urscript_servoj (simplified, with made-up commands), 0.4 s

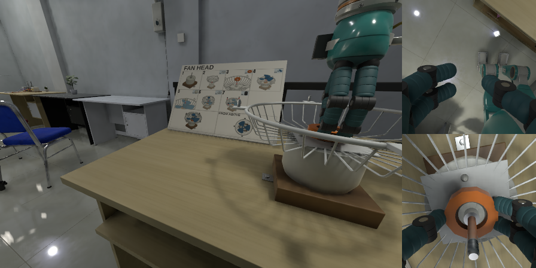R joints 102 90 -70 132 -81 84 103, 390 -252 127, 0 0 -100, -80 60 1, 46, tips 0 -31 145, 12 31 146, -12 32 146. L joints 122 94 -58 127 -56 104 -22, 350 254 294, 0 0 -100, 1 -100 0, 25, tips 0 22 145, 12 -21 146, -12 -21 146. Torso joints 386. Base. Camera 188 -11 195, 93 -11 -34, -12 -99 0
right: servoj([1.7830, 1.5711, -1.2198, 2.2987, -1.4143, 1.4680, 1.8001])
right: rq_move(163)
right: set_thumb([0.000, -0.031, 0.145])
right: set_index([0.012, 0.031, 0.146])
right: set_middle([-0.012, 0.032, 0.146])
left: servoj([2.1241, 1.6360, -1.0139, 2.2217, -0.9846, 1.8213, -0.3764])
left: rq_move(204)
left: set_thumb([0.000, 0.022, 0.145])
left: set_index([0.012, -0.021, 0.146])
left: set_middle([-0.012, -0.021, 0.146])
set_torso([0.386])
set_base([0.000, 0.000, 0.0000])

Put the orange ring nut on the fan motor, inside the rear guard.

right: servoj([1.7904, 1.5770, -1.2280, 2.3115, -1.4226, 1.4689, 2.7297])
right: rq_move(192)
right: set_thumb([0.000, -0.010, 0.139])
right: set_index([0.012, 0.014, 0.142])
right: set_middle([-0.012, 0.014, 0.142])
left: servoj([2.1242, 1.6354, -1.0141, 2.2207, -0.9849, 1.8218, -0.3768])
left: rq_move(203)
left: set_thumb([0.000, 0.021, 0.146])
